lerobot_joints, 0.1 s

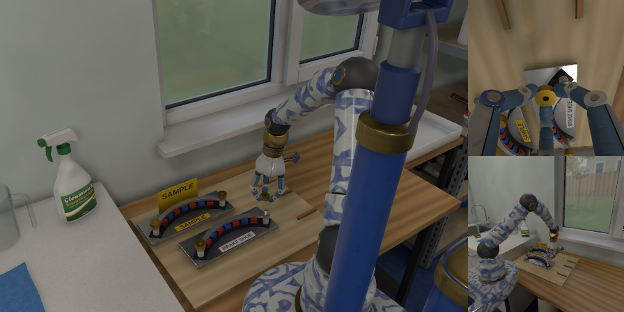R joints 47 40 32 105 -21 43 -149, 487 -152 106, 1 10 -99, -81 59 5, 23, tips 0 -20 146, 17 10 146, -16 10 146. Torso joints 568. Base. Camera -281 491 905, 69 -47 -55, -56 -83 1
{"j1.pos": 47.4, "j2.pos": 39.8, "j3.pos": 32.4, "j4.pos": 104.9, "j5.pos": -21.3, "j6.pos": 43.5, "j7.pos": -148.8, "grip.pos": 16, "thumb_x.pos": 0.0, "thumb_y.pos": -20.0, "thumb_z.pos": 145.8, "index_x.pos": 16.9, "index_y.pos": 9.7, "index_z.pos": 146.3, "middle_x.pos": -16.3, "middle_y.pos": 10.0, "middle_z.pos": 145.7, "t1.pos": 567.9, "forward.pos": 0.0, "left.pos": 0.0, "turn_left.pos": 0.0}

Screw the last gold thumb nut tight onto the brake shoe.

{"j1.pos": 52.4, "j2.pos": 38.5, "j3.pos": 37.6, "j4.pos": 110.0, "j5.pos": -23.2, "j6.pos": 43.9, "j7.pos": -161.7, "grip.pos": 6, "thumb_x.pos": 0.0, "thumb_y.pos": -3.5, "thumb_z.pos": 137.2, "index_x.pos": -4.2, "index_y.pos": -3.3, "index_z.pos": 133.3, "middle_x.pos": 3.3, "middle_y.pos": -1.3, "middle_z.pos": 133.9, "t1.pos": 567.9, "forward.pos": -0.2, "left.pos": 0.0, "turn_left.pos": 0.0}
